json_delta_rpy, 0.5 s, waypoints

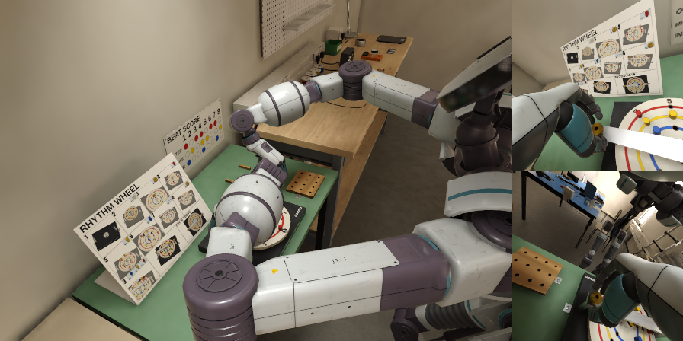R 681 -153 137, 0 2 -100, -99 15 0, 37, tips 21 29 153, 34 86 154, 9 87 154. L 680 143 137, 1 -2 -100, -80 -60 1, 37, tips 21 -30 153, 34 -86 154, 9 -87 154. Base. Camera 246 748 923, 39 -70 -60, -89 -46 -4

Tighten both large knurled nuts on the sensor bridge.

{"right": {"position": {"x": 0.0, "y": 0.0, "z": 2.0}, "rotation": {"roll": -1.4, "pitch": 0.2, "yaw": 15.9}, "thumb": {"thumb_x": 0.0, "thumb_y": -0.4, "thumb_z": -0.1}, "index": {"index_x": 0.0, "index_y": 0.9, "index_z": 0.0}, "middle": {"middle_x": -0.6, "middle_y": -0.3, "middle_z": 0.0}}, "left": {"position": {"x": -1.8, "y": -0.9, "z": 0.0}, "rotation": {"roll": 1.2, "pitch": 0.2, "yaw": 36.6}, "thumb": {"thumb_x": 0.1, "thumb_y": 0.6, "thumb_z": 0.0}, "index": {"index_x": 0.7, "index_y": 0.6, "index_z": 0.0}, "middle": {"middle_x": -0.3, "middle_y": -0.5, "middle_z": 0.0}}, "base": {"forward": 0.1, "left": 0.2, "turn_left": 0.0}}
